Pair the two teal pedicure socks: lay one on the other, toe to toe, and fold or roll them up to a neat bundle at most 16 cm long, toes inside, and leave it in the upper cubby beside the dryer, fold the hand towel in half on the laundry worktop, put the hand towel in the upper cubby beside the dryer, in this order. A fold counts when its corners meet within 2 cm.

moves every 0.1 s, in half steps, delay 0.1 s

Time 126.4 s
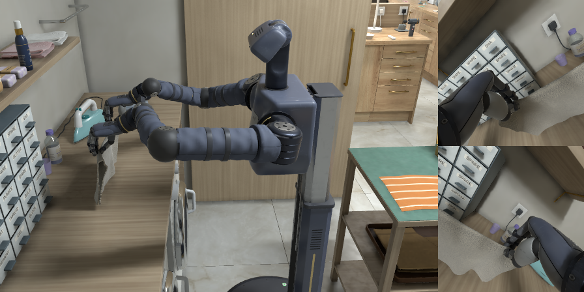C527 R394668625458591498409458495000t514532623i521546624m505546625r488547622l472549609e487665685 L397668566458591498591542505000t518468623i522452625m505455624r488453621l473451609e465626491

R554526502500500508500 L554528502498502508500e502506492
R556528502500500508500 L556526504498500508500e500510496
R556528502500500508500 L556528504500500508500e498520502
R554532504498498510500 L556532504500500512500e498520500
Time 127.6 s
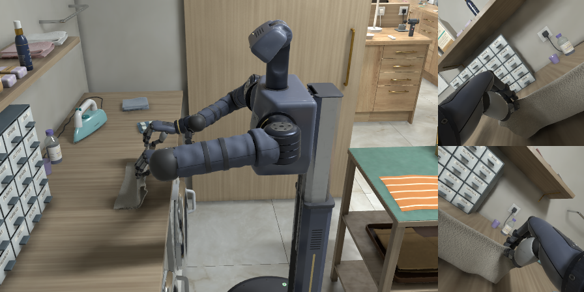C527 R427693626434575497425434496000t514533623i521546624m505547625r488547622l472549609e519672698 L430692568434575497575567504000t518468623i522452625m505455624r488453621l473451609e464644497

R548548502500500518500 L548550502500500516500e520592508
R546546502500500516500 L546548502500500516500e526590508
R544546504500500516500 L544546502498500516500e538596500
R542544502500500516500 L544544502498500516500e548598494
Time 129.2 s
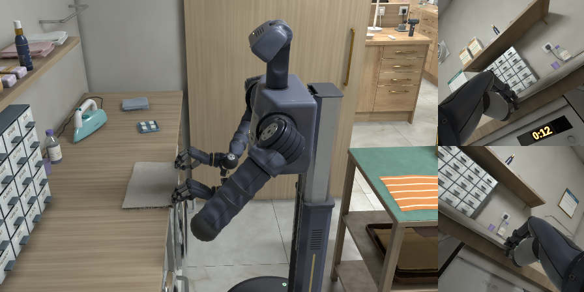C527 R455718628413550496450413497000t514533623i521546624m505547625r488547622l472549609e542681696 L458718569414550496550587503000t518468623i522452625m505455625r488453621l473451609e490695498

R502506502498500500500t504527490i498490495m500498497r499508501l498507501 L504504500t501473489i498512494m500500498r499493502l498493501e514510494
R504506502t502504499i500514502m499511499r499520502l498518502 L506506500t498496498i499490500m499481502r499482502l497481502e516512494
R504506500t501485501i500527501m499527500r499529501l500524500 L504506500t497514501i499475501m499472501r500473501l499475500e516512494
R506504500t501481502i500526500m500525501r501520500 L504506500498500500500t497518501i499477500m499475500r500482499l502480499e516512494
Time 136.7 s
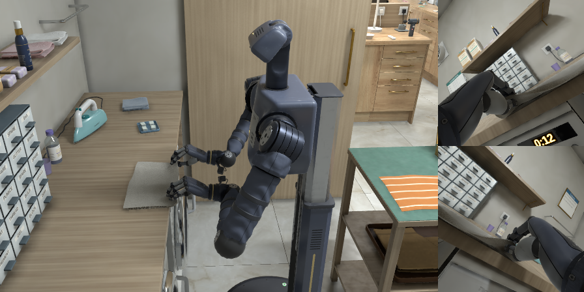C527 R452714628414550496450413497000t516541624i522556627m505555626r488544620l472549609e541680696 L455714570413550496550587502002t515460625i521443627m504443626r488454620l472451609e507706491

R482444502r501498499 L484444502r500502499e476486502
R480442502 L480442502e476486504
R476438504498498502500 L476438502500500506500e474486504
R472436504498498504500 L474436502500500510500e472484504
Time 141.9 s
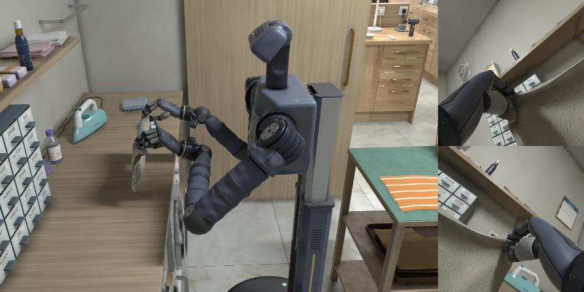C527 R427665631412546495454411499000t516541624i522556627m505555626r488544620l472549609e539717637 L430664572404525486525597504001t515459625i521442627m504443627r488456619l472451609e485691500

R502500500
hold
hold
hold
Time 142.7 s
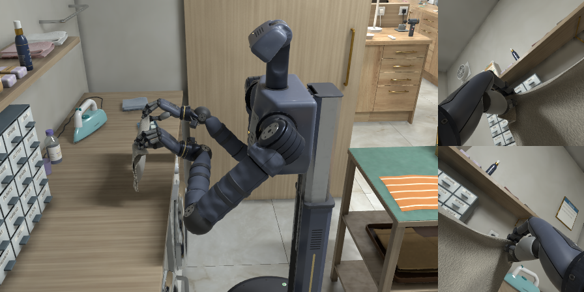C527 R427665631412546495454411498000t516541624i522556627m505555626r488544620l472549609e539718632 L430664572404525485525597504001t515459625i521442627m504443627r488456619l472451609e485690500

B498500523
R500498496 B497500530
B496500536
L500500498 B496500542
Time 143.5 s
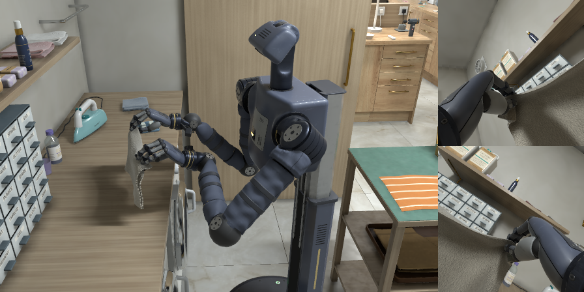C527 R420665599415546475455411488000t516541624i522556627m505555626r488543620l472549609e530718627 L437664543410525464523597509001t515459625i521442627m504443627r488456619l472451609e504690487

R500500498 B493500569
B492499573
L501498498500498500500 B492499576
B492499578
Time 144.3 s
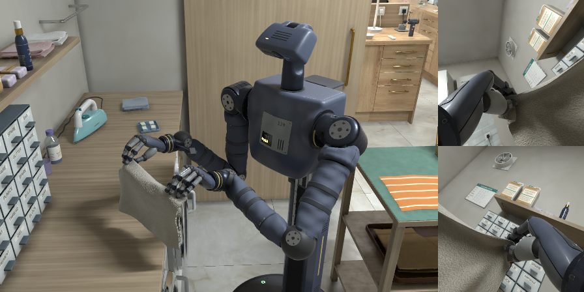C527 R429665536435547440465411469000t517541624i522556627m505555626r488543620l472549609e515718610 L469664493436525427516597519001t514459625i521442627m504443627r488456619l472451609e554691473

B491499583
B491499582
B492499581
B492499578
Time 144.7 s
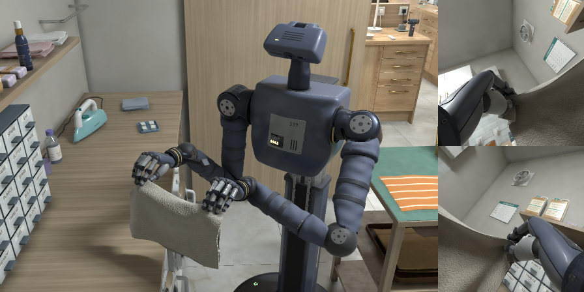C527 R446665505452546425474411461000t517541624i522556627m505554626r488542619l472549609e510718599 L496665474457525413511597522001t514459624i521442627m504443627r488456619l472451609e583691476

B492499576
B493499572
B493499569
R498500501 B493499564
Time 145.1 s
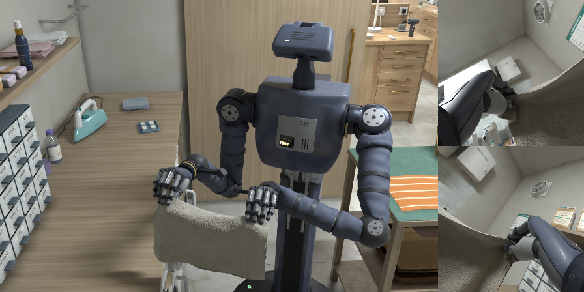C527 R471665480473546416485411456000t517542624i522557627m505554626r489542619l472549609e509718585 L526664462480525405505597524001t514459624i521442627m504443627r488456619l472451609e613691488

B494499560
B495499554
L498500501 B495499549
R498500500 B495499543
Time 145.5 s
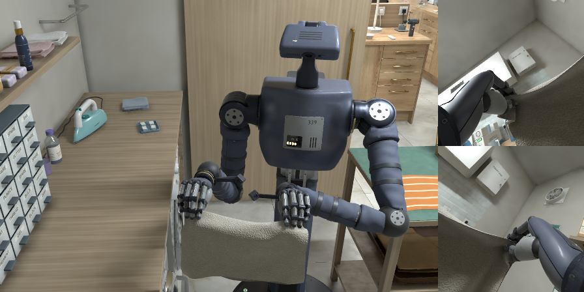C527 R488665468486546413492411454000t517542624i522557627m505554625r489542619l472549609e510718578 L546664459495525403501597525001t514459624i521442627m504443627r488456619l472451609e626691496

B496499537
B497500530
R498500502 B498500523
L498500500 B499500516
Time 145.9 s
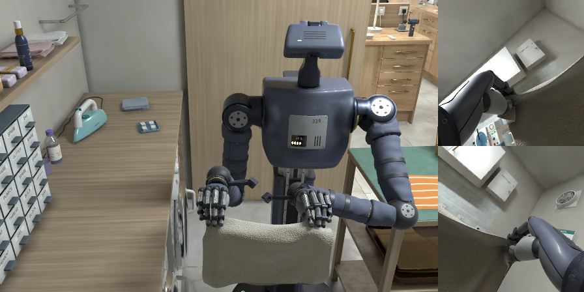C527 R501665461495546412497411454000t517542624i522557627m505554625r489542619l472549609e511718573 L559664459505525403499597525001t514459624i521442627m504443627r488455619l472451609e636691504

B499500510
R498498500 L498500500
B496500500
B490500499
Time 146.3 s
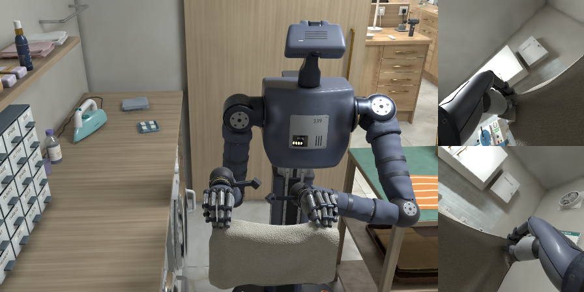C527 R503665460497546411498411454000t517542624i522557627m505554625r489542619l472549609e511718571 L562665459507525403498597525001t514459624i521442627m504443627r488455619l472451609e638691507

B483500499
B477500498
L501496506500502500500 B471500498
B465500497
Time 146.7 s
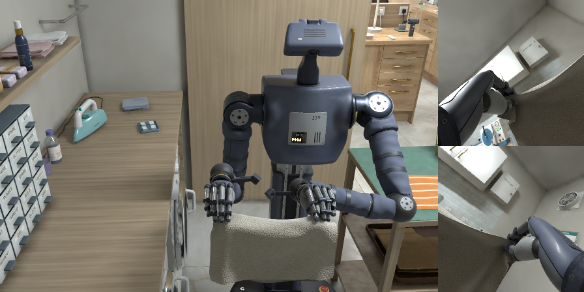C527 R504665468498547411498411454000t517542624i522557627m505554625r489542619l472549609e511718578 L563665467507525403498597525001t514459624i521442627m504443627r488455619l472451609e638691514

B460500497
B455500498
B450500499
B446500499
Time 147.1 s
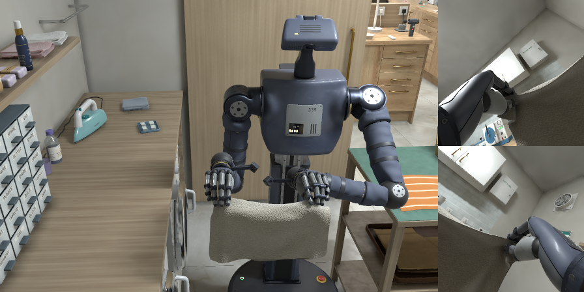C527 R504665489498547412498411454000t517542624i522557627m505554625r489542619l472549609e511718601 L563665488506525403498597525001t514459624i521442627m504443627r488455619l472451609e639691537

B442500499
B438500499
B435500499
B433500499
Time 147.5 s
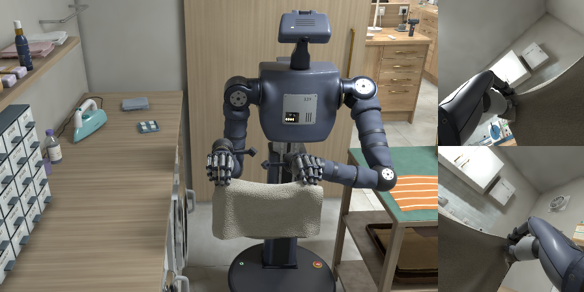C527 R504665512498547412498411454000t517542624i522557627m505554625r489542619l472549609e512718621 L563665511506525403498597525001t514459624i521442627m504443627r488455619l472451609e639691556

B431500499
B429500499
R500500502 B428500499
B427500499
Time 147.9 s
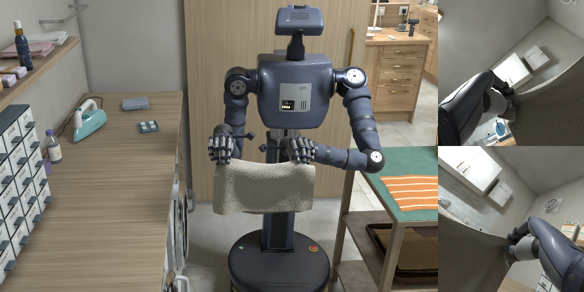C527 R505665543497546411498411454000t517542624i522557627m505554625r489542619l472549609e513718651 L564665542506525403498597525001t514459624i521442627m504443627r488455619l472451609e640691587

B427500499
B428500500
B429500500
B430500500
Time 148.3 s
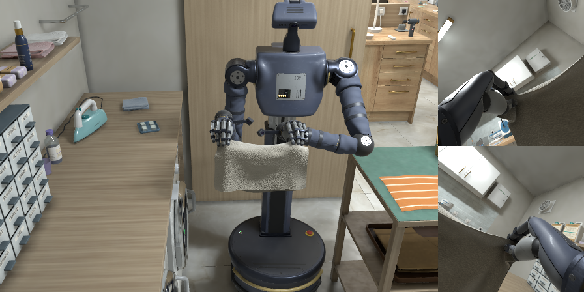C527 R506665576497546411498411454000t517542624i522557627m505554625r489542619l472549609e513718683 L564664574506525403498597525001t514459624i521442627m504443627r488455619l472451609e641691619

B432500499
B435500500
B439500500
B442500500
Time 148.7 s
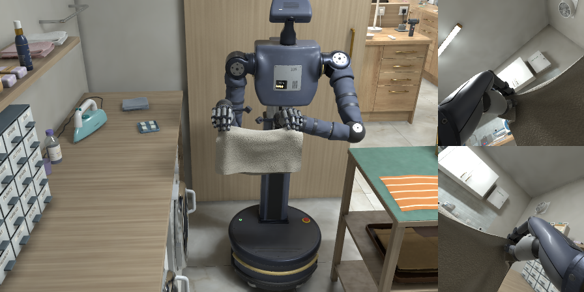C527 R506665605497546411498411454000t517542624i522557627m505554625r489542619l472549609e514718714 L565664604506525403498597525001t514459624i521442627m504443627r488455619l472451609e641691649

B446500500
B451500500
B455500500
B460500499
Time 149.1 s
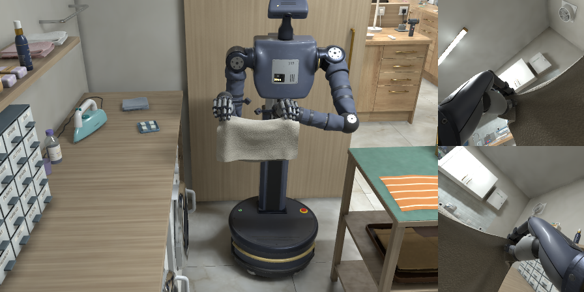C527 R507664628497546411498411454000t517542624i522557627m505554625r489542619l472549609e515718737 L566664627506525403498597525001t514459624i521442627m504443627r488455619l472451609e642691672

B466500500
B472500500
B477500500
B483500500
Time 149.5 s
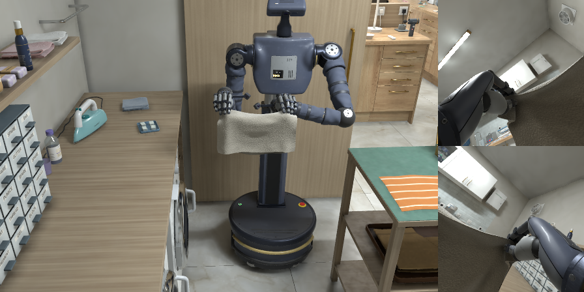C527 R507665643497546411498411454000t517542624i522557627m505554625r489542619l472549609e515718753 L566664641506525403498597525001t514459624i521442627m504443627r488455619l472451609e642691688

B489500500
hold
B499500498
B500500493
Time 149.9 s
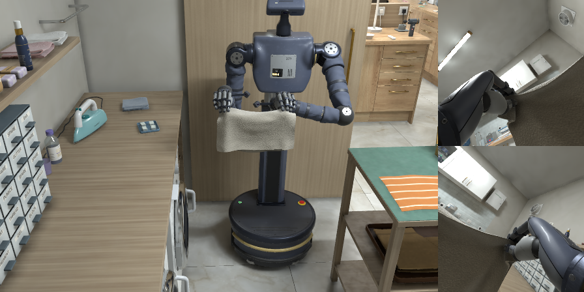C527 R507665647497546411497411454000t517542624i522557627m505554625r489542619l472549609e515718759 L565664645505525403499597525001t514459624i521442627m504443627r488455619l472451609e642691693

B500500486
B499500478
B499500471
R498498502 B499500464
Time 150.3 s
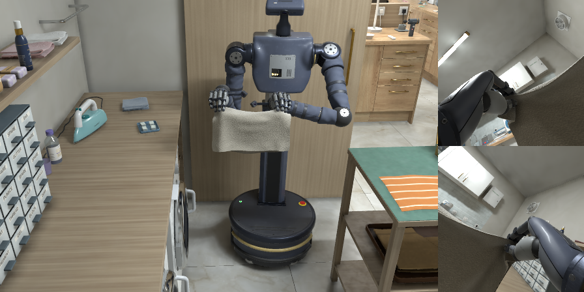C527 R501665651492546412495411454000t517542624i522557627m505554625r489542619l472549609e515718761 L559664646501525403500597525001t514459624i521442627m504443627r488455619l472451609e639691691

R498500500 L498500500 B498500458
B498500453
B498501447
B497501442
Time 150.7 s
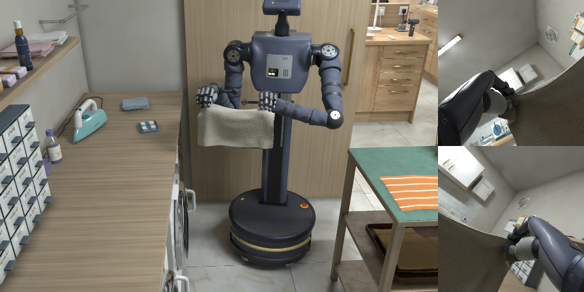C527 R485665663481546414489411455000t517542624i522557627m505554625r489542619l472549609e514718770 L542664651488525404503597525001t514459624i521442627m504443627r488456619l472451609e628691684

R499500503 B497501437
R499498503500502500500 B497501433
B497501429
L498500501 B496501426
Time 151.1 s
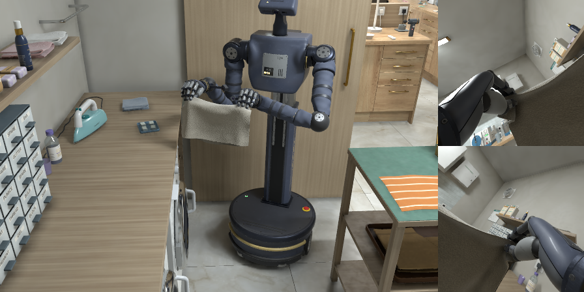C527 R465665685463547419480412458000t517542624i522557627m505554626r489542619l472549609e515718783 L519665661469525408508597524001t514459624i521442627m504443627r488456619l472451609e611691678

B496501423
B497501421
L501498502 B497501419
R500500500 B496501417
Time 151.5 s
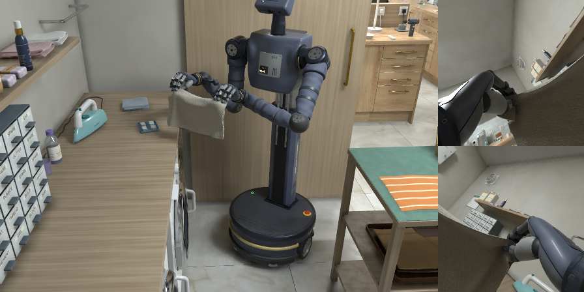C527 R448665716445546430471411464000t517542624i522557627m505554626r489542619l472549609e519718799 L494665680448525418513597521001t514459625i521442627m504443627r488456619l472451609e587691674

R501500501 B496501416
B497501416
B497501417
B496501418
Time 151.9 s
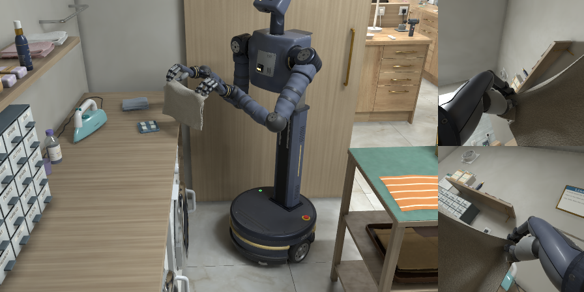C527 R438665753429546447462411473000t517542624i522557627m505555626r489542619l472549609e528718815 L473664706429525434518597517001t514459625i521442627m504443627r488456619l472451609e562691677

B496501420
B497501422
B497501424
B497501427
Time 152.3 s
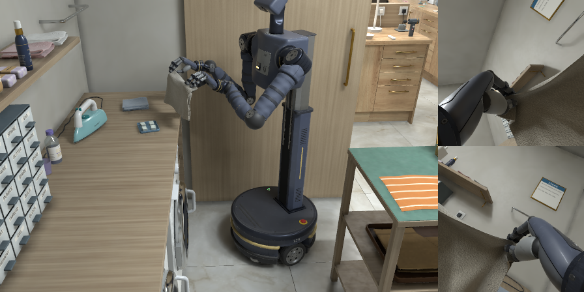C527 R437665789419546465457411483000t516542624i522557627m505555626r488542619l472549609e540718827 L461664735415525453522597512001t515459625i521442627m504443627r488456619l472451609e539691685

B498501431
B498501435
B498501439
B498501444
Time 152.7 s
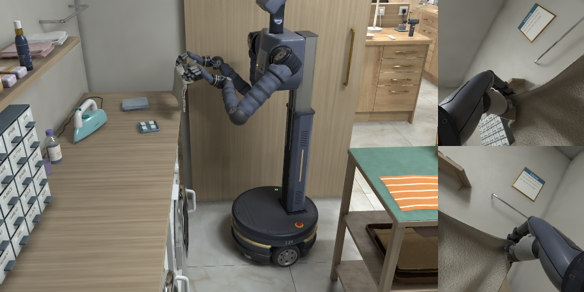C527 R444665819413547483454411492000t516542624i522557627m505555626r488543620l472549609e553718835 L455665762407525472524597507001t515459625i521442627m504443627r488456619l472451609e522691696

R500498498 B498501449
B498501455
R500500498 L500500496 B499501462
R500500498 B499501468
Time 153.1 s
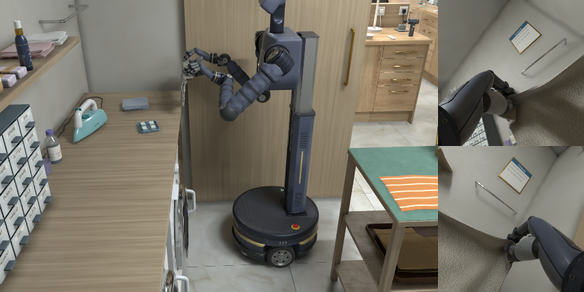C527 R452665839412546496454411499000t516542624i522556627m505555626r488543620l472549609e563718839 L455664781404525486525597504001t515459625i521442627m504443627r488456619l472451609e510691707

B499501473
B500501480
B500501487
R498500498 L500500498 B500501493
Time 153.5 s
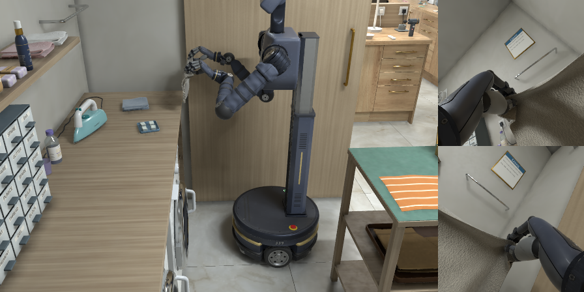C527 R457665849411546503454411502000t516542624i522556627m505555627r488543620l472549609e569718840 L456664790403525493525597502001t515459625i521442627m504443627r488456619l472451609e505691713

hold
L502498498
hold
R502498500
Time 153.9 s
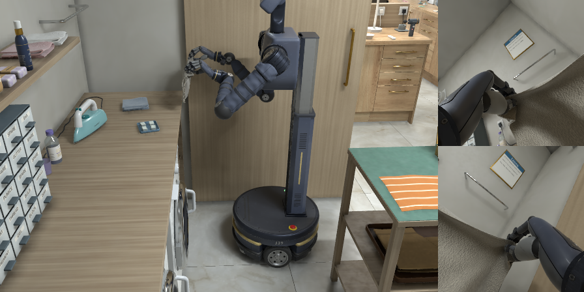C527 R457665849412546503454411503000t516542624i522556627m505555626r488543620l472549609e569718840 L456664791403525494525597502001t515459625i521442627m504443627r488456619l472451609e504691714

hold
hold
B500500500
hold
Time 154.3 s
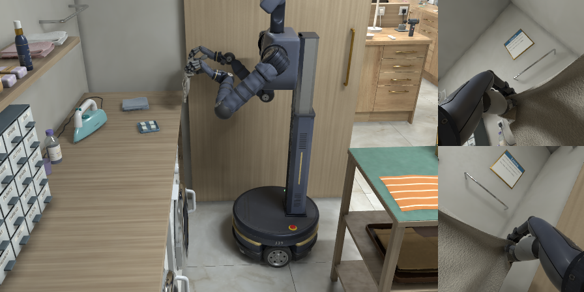C527 R458665849412547503454411503000t516542624i522556627m505555626r488543620l472549609e569718840 L456664791403525494525597502001t515459625i521442627m504443627r488456619l472451609e504691714

hold
hold
hold
hold
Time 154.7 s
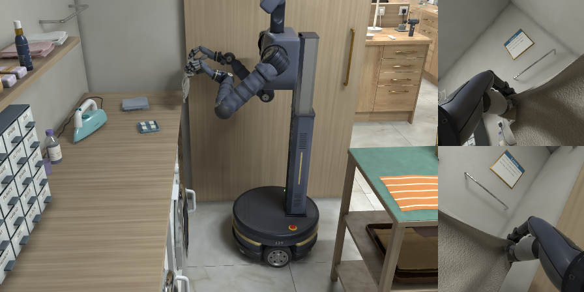C527 R458665849412546503454411503000t516542624i522556627m505555626r488543620l472549609e569718840 L456664791403525494525597502001t515459625i521442627m504443627r488456619l472451609e504691714

hold
hold
hold
R500502500 L500502500
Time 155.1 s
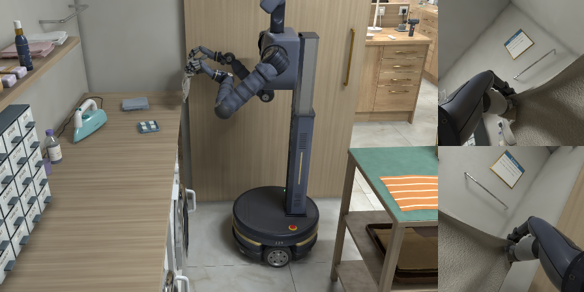C527 R458665849412546503454411503000t516542624i522556627m505555626r488543620l472549609e569718840 L456664791403525494525597502001t515459625i521442627m504443627r488456619l472451609e504691714

R500508500e500508500 L500508500e500508500
R500514500e498516500 L502514500e500516500
R500520500e498522500 L500520500e500522500
R500526500e498528500 L500526500e500528500
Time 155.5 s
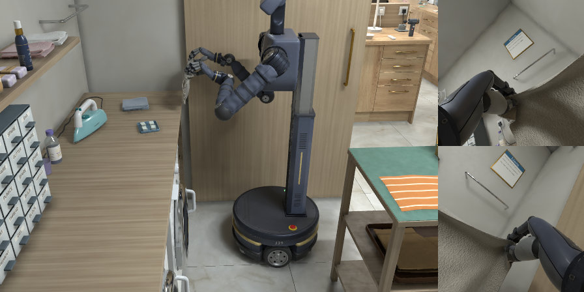C527 R458667849412547503454411503000t516542624i522556627m505555626r488543620l472549609e569719840 L456667791403525494525597502001t515459625i521442627m504443627r488456619l472451609e505692714

R502532500e500534500 L500532500e500534500
R502538500e500538500 L500538500e500538500
R500544500e504540500 L500544500e500542498
R500550500e508542499 L502550498e502544498
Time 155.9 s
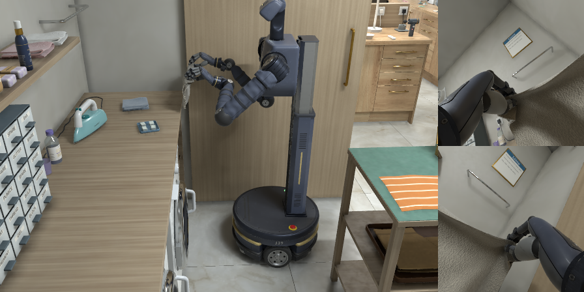C527 R458676849412546503454411503000t516542624i522556627m505555626r488543620l472549609e570729841 L456676791403525494525597502001t515459625i521442627m504443627r488456619l472451609e505702714

R500548500e506542499 L502548498e502544498
R500544500e504542498 L500544500e502544500
R500540500e500540498 L500540500e500540500
R502540500e500540500 L500538500e500540500
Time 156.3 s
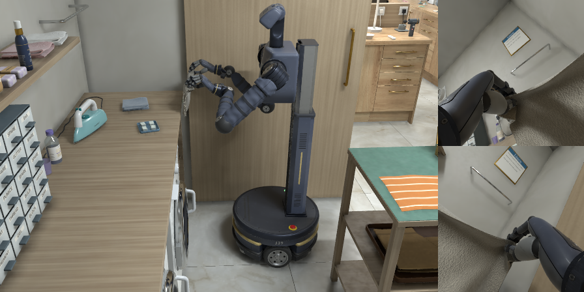C527 R457685849411546503454411503000t516542624i522556627m505555626r488543620l472549609e571736840 L456685791403525494525597502001t515459625i521442627m504443627r488456619l472451609e505709714

R502538500e500542500 L500538500e500540500
R500540500e500542500 L500540500e500540500
R500540500e500540500 L500542500e500540500
R500540500e500540500 L500540500e500540500
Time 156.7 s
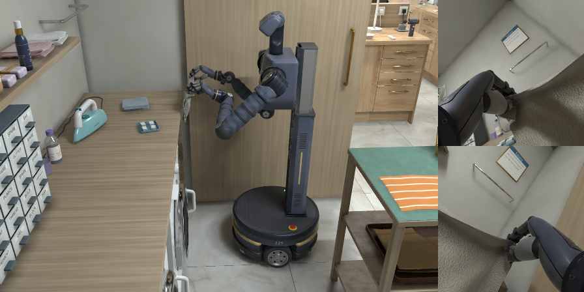C527 R458694849412546503454411503000t516542624i522556627m505555626r488543620l472549609e571745840 L456694791403525494525597502001t515459625i521442627m504443627r488456619l472451609e505718714

R500536500e498540498 L502536500e500540500
R500540500e500540498 L502538500e500540500
R502540500e500540500 L500540500e500540500
R502538500e498542500 L500540500e498540500
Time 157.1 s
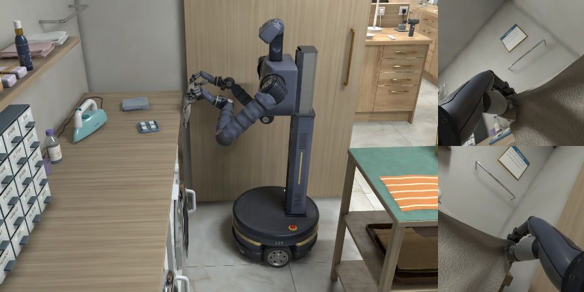C527 R458703849412546503454411503000t516542624i522556627m505555626r488543620l472549609e571753840 L456703791403525494525597502001t515459625i521442627m504443627r488456619l472451609e505727714

R500540500e500542500 L500540500e500540500
R500542500e500540500 L502540500e500540500
R500540500e500540500 L500540498e500540500
R500538500e498540498 L500538500e500540500
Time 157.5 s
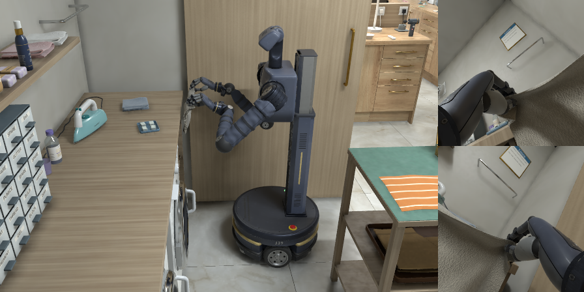C527 R458712849412546503454411503000t516542624i522556627m505555626r488543620l472549609e571762841 L456712791403525494525597502001t515459625i521442627m504443627r488456619l472451609e505736714

R500538500e498540498 L500538500e500540500
R502538500e498540500 L500538500e500540500
R502542500e502540500 L500542500e500542500
R500542500e500542500 L502542500e500540500
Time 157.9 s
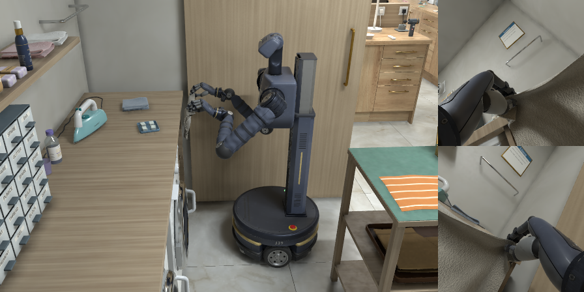C527 R458721849412546503454411503000t516542624i522556627m505555626r488543620l472549609e571771840 L456721791403525494525597502001t515459625i521442627m504443627r488456619l472451609e505745714

R500542500e500542500 L502542500e500542500
R500540500e498542500 L500540498e500542500
R500540500e500542498 L500540498e500542500
R500538500e498540498 L500538500e500540500
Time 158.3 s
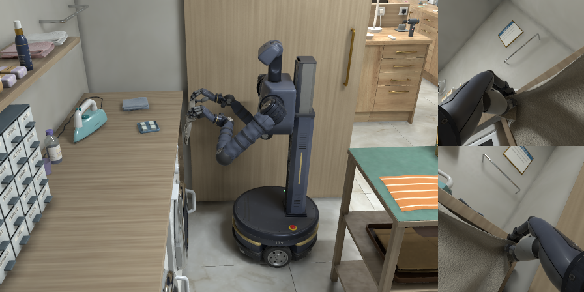C527 R458730849412546503454411503000t516542624i522556627m505555626r488543620l472549609e571781841 L456730791403525494525597502001t515459625i521442627m504443627r488456619l472451609e505754714

R500540500e500540500 L500540500e500540500
R502540500e502540500 L500542500e500540500
R502540500e502540500 L500542500e500540500
R500540500e500540500 L500538500e500540500
